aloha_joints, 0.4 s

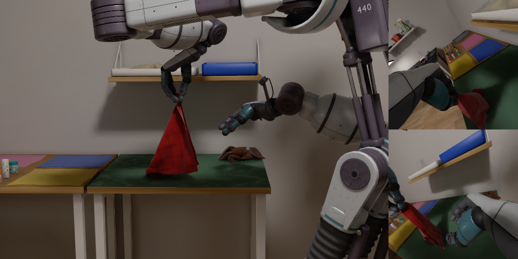R joints -6 17 -30 138 -28 -58 101, 465 -30 932, 56 60 -58, 74 -68 1, 34, tips 21 31 153, 30 86 155, 6 85 155. L joints 94 34 -92 122 53 -114 124, 581 86 1043, -5 5 -100, -73 -68 0, 0, tips 21 -48 154, 31 -63 155, 6 -61 155. Torso joints 541. Base. Camera -784 1398 1202, 69 -71 -14, -72 -70 -1
[1.641, 0.598, -1.599, 2.121, 0.917, -1.988, 2.163, 0.00, 0.021, -0.048, 0.154, 0.031, -0.063, 0.155, 0.006, -0.061, 0.155, -0.111, 0.299, -0.518, 2.405, -0.490, -1.008, 1.759, 0.28, 0.021, 0.031, 0.153, 0.030, 0.086, 0.155, 0.006, 0.085, 0.155, 0.541, 0.000, 0.000, 0.000]

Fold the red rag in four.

[1.712, 0.534, -1.698, 2.128, 1.012, -1.976, 2.317, 0.00, 0.023, -0.068, 0.146, 0.029, -0.048, 0.149, 0.007, -0.054, 0.151, -0.111, 0.299, -0.518, 2.404, -0.489, -1.008, 1.759, 0.29, 0.021, 0.031, 0.153, 0.030, 0.086, 0.155, 0.006, 0.085, 0.155, 0.541, 0.000, 0.000, 0.000]
